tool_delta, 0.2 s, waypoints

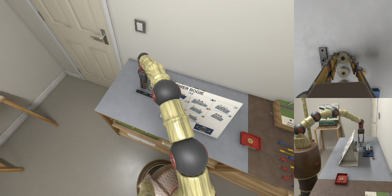R -18 858 618, 0 100 -1, 40 1 92, 42. Base. Camera 885, 0 87 49, 100 0 0

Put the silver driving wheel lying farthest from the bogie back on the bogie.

R486506475500500500491
